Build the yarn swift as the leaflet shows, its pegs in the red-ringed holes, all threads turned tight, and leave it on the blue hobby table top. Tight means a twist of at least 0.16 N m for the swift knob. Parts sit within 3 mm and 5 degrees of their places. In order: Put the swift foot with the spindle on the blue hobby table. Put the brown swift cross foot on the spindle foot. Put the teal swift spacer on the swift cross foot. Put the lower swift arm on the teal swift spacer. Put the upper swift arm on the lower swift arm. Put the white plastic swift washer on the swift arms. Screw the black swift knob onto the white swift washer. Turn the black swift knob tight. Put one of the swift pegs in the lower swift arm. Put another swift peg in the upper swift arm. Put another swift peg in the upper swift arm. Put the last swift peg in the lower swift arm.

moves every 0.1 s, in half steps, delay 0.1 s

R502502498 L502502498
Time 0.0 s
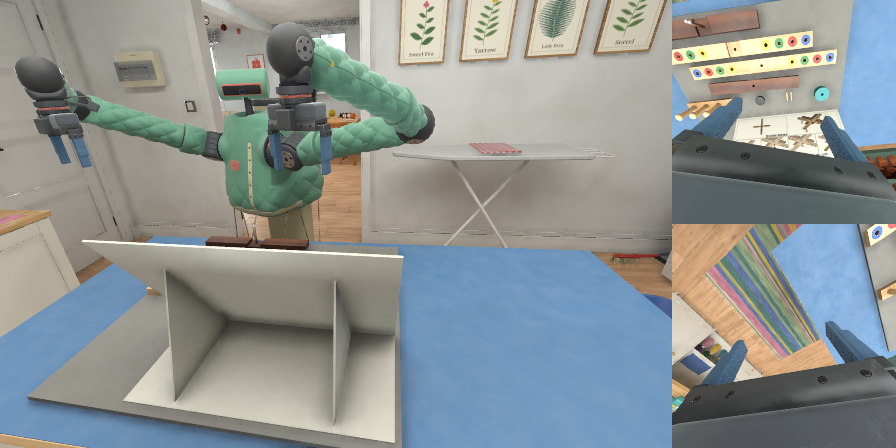C524 R323542460500600500587500450110e254506561 L482541410500600500587500450110e563531495

R502498498 L502498498
R502486498e494486506 L502486498e498478500
R502468498e494468506 L500470498e498460500
R502454498e496456506 L500456498e498448500
R500448498e498454506 L502450498e496446498
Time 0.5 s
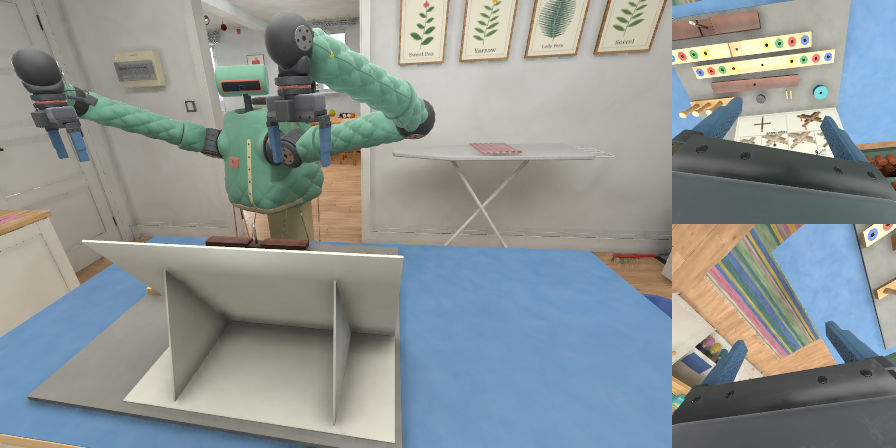C524 R323536460500600500587500450110e254500561 L482534410500600500587500450110e563525495

R502450498e496456506 L502450498e496448500
R502458498e494458506 L502458498e498452500
R502460498e493458508 L502462498e498452500
R500460498e493460508 L502462498e498452500
R500458498e494460506 L500460498e498452500
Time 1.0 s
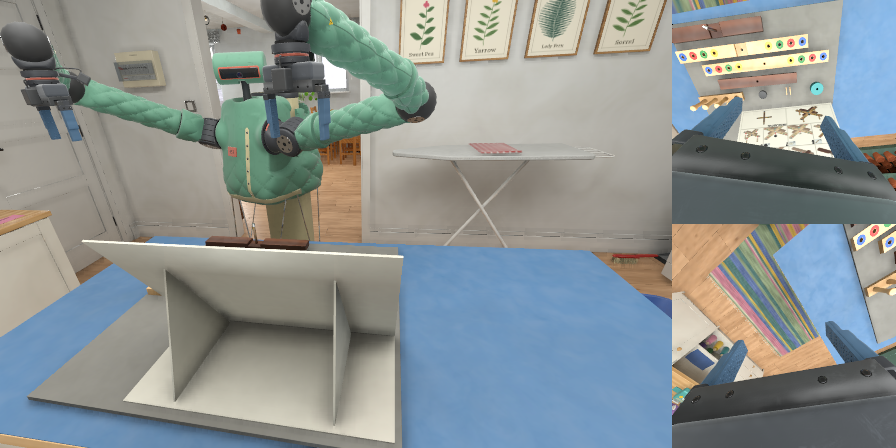C524 R323524460500600500587500450110e254490561 L482523410500600500587500450110e562515495

R502464498e494460506 L500464498e498454500
R502474498e492464505 L502474498e500460500
R502490498
hold
hold
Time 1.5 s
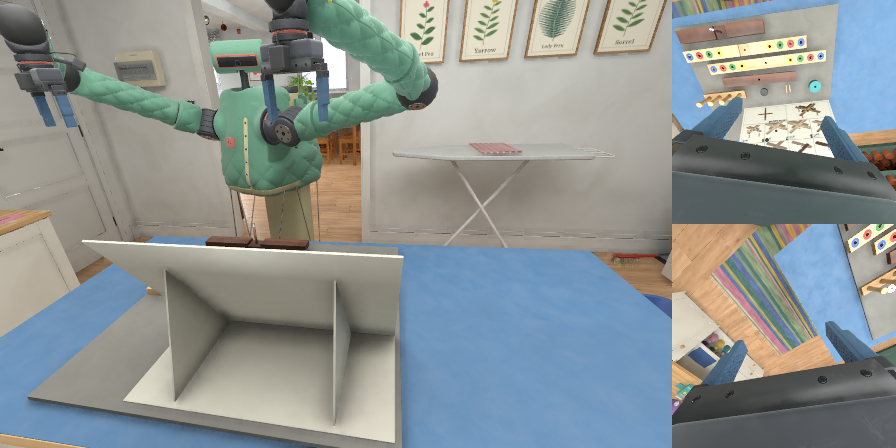C524 R323517460500600500587500450110e254480561 L482516410500600500587500450110e563506495

L500500496
hold
B500501500
B498507500
B494517500
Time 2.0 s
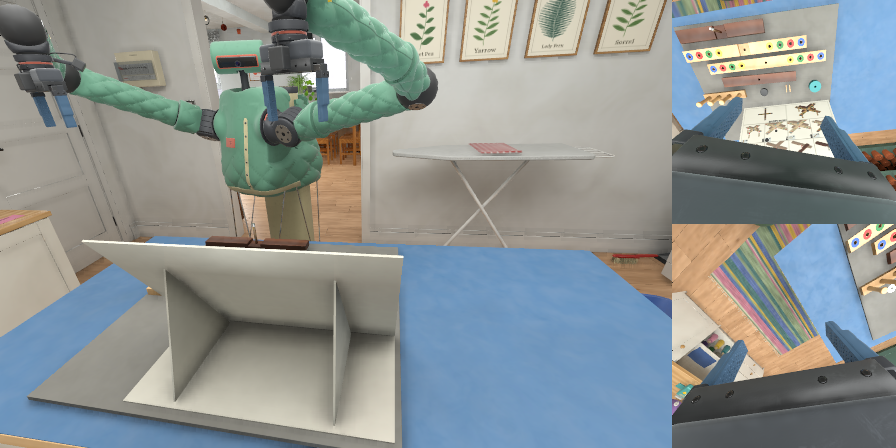C524 R323517460500600500587500450110e254481561 L482515410500600500587500450110e563506495

B490528500
B487536500
B486539500
B487537500
B489531500
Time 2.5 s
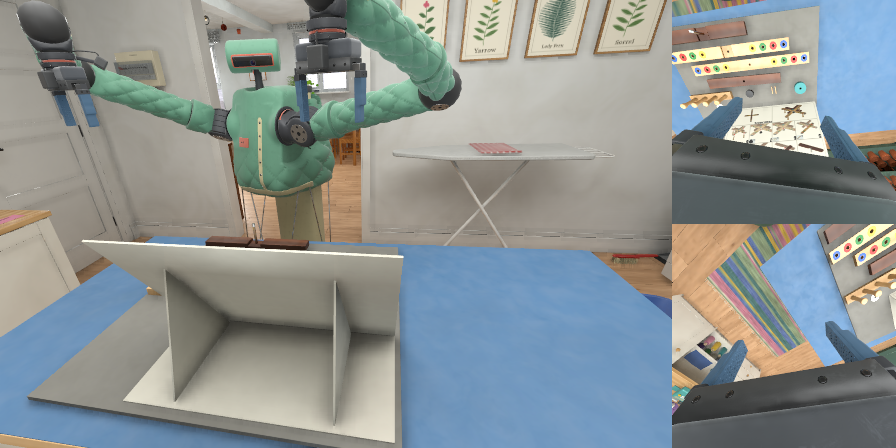C524 R344517456500600500587500450110e274480557 L503516406500600500587500450110e582506492

B493520500
hold
hold
hold
hold
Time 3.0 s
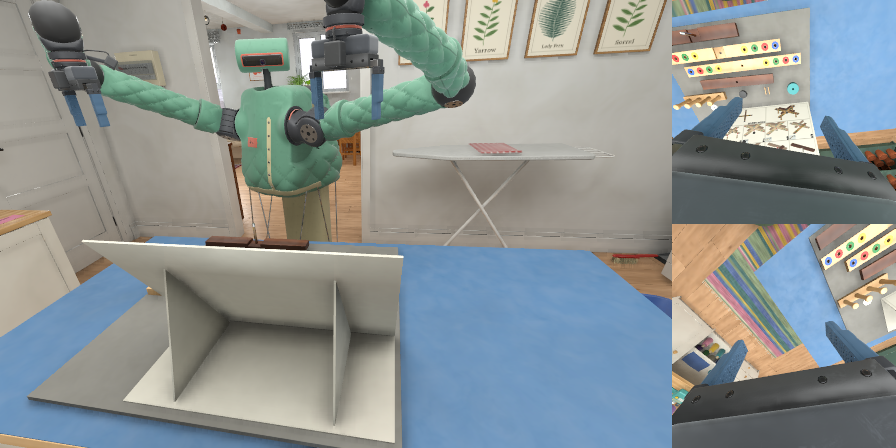C524 R346517456501600500587499450110e278481557 L505515406501600500587499450110e587505491

hold
hold
hold
hold
hold
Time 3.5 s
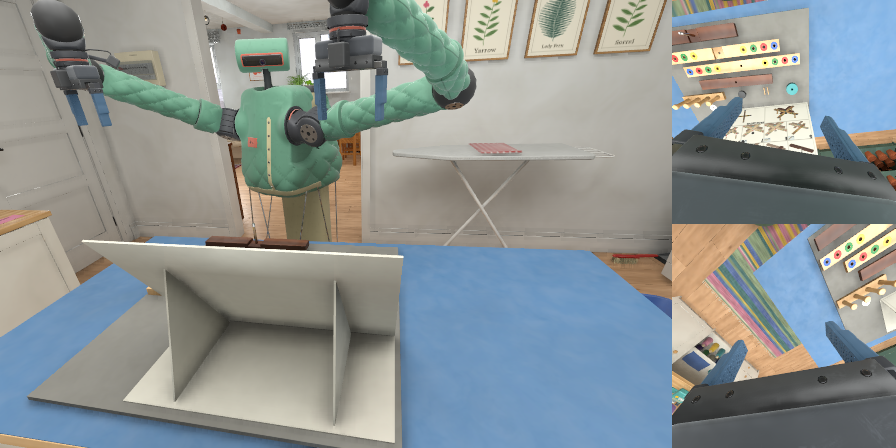C524 R348517455500600500587500450110e279481557 L507515406500600500587500450110e588506491

hold
L487518509500508500460
L470534522500516500460e501524492
L453548537500524500460e497538484
L441558544502530500460e497538484
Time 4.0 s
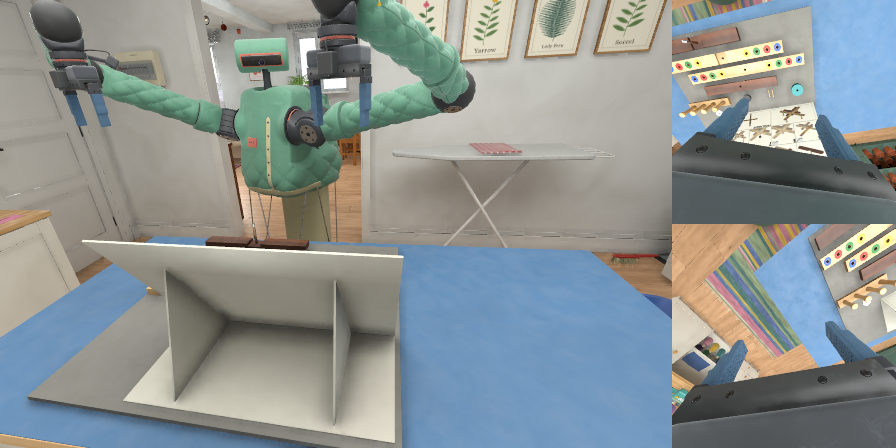C524 R348517455500600500587500450110e279481557 L502520409500600499583499444083e588509490

L434564549502532500460
L432566551500532502475
L432566553500534502500
L434564551502534502500
L432566551502534500500e487484487
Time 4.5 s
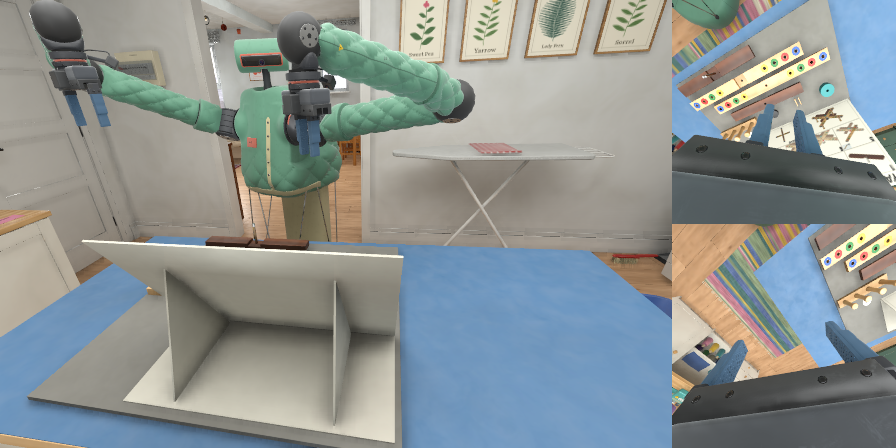C524 R347517455500600500587500450110e279481557 L484536423501600499562499421028e587516487

L432568549500534500500e483478485
L434566549500532502500e479478482
L434568551502534502500
L434566549502534502500
L434568549502532502500
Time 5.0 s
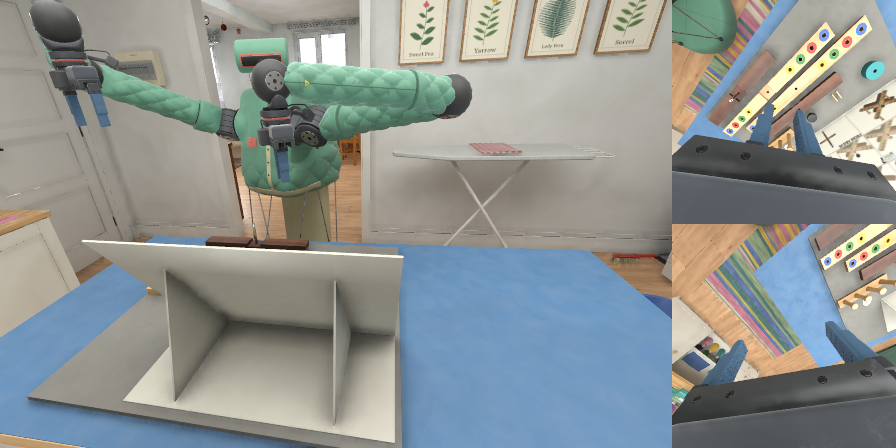C524 R347517455500600500587500450110e279481557 L466554437500600500535500406028e583512483

L434568549500532500500e459466465
L434568549500534500500e455462462
L434570549500534502500e443466458
L438570547502532502500e441466457
L440572546502532502500
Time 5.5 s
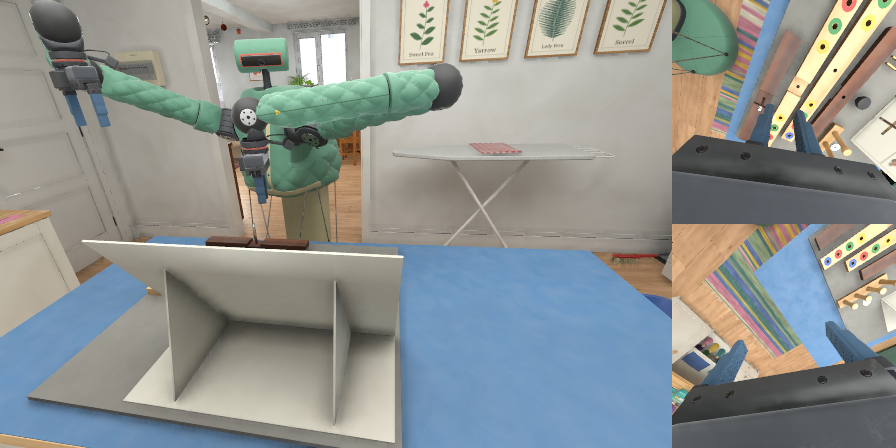C524 R347517455500600500587500450110e279481557 L446574452501600500502500400028e570504472

L445570540500532502500
L462558529500524502500e449500460
L479542518500516502500e464520469
L491522507500508502500
hold
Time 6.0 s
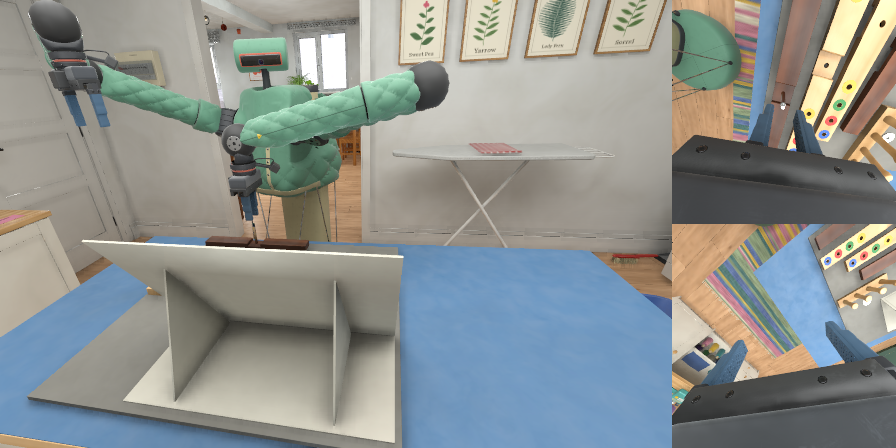C524 R347517455500600500587500450110e279480556 L437587459500600500482500402028e560506464

hold
hold
L502502498
hold
L504502498
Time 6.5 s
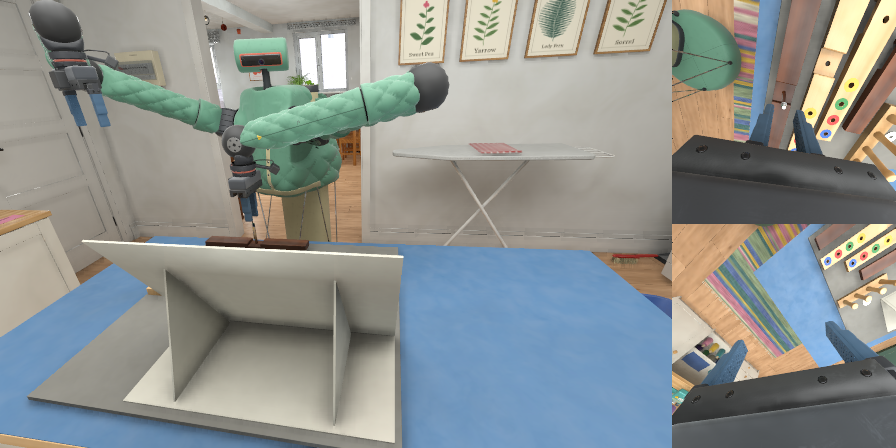C524 R347517455500600500587500450110e279480556 L436587459500600500482500402028e560506464

L506504496
hold
hold
hold
L500518502e487512489
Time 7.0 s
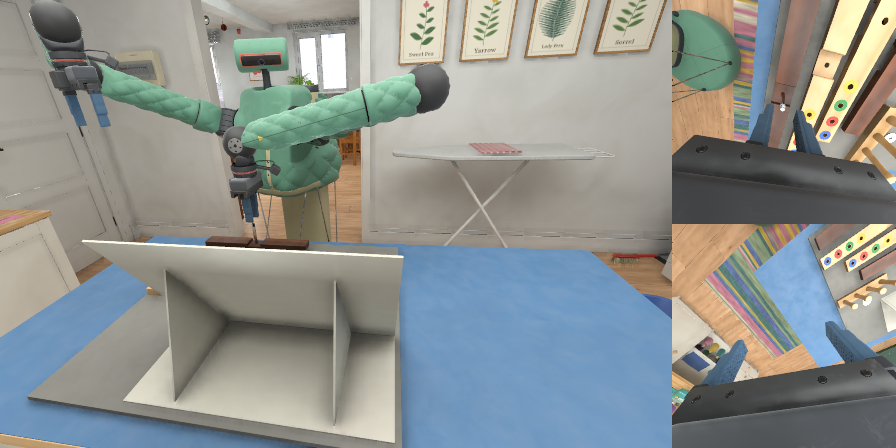C524 R347517455500600500587500450110e279480556 L437587459500600500482500402028e561506464

L500536504e487526485
L502550502e485532483
L502552500500500500500e485528483
L502544500e487528485
L502532500e487526487
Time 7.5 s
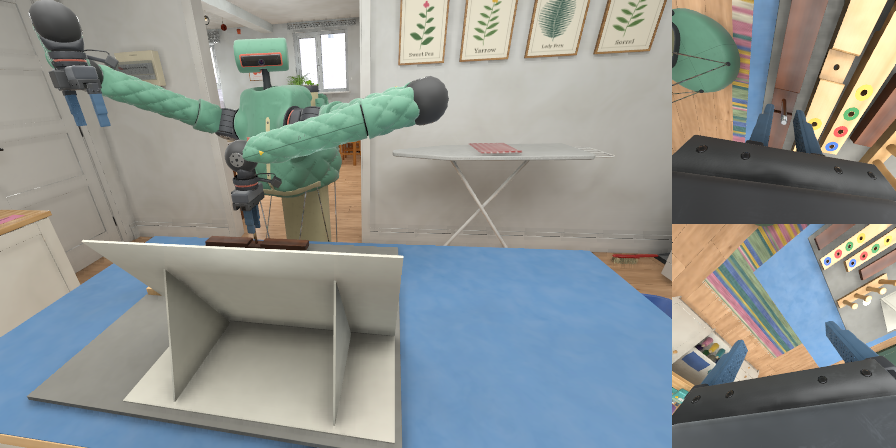C524 R347517455500600500587500450110e279480556 L437598459500600500482500402028e560513462

L502516500
hold
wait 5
L502500500
hold
hold
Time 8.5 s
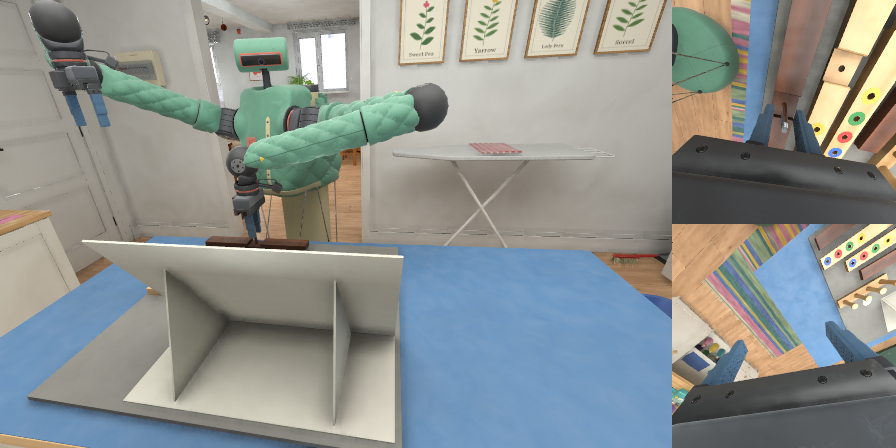C524 R347517455500600500587500450110e279480556 L437600459500600500482500402028e560517461

hold
L502502500500500500472
hold
hold
hold
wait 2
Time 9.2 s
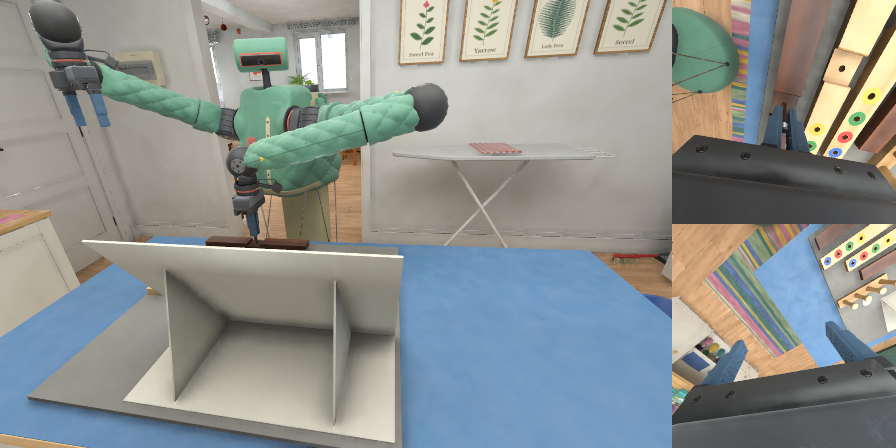C524 R347517455500600500587500450110e279480556 L437600459500600500482500402007e560517461

L506490498
L512470495500502500500
L531458484500504500500
L558458470500506500500
L581466460500508500500
